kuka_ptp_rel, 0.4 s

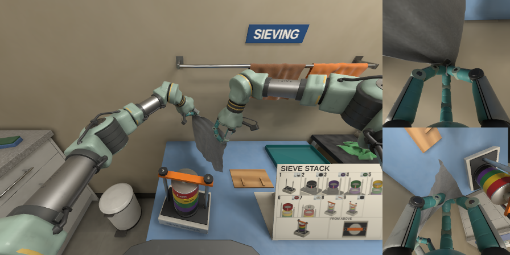R joints 110 30 -109 88 -94 88 89, 555 -128 1080, 3 17 -98, -47 87 13, 0, tips 0 -10 145, 5 4 144, -6 4 143. L joints 86 8 -74 48 -122 62 136, 779 -14 1082, 57 -42 -71, -19 77 -61, 3, tips 0 10 144, 8 -4 144, -8 -4 144. Torso joints 414. Base. Head 0 36. Camera 116 -1 1465, 81 0 -59, 0 -100 0

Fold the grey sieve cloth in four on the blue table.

R: PTP_REL {A1 -1.00, A2 0.74, A3 -0.30, A4 0.35, A5 -0.52, A6 -0.97, A7 -0.01}
L: PTP_REL {A1 -0.98, A2 -0.70, A3 -0.01, A4 -0.32, A5 -0.37, A6 -1.32, A7 0.11}
L: GRIP(0.0)
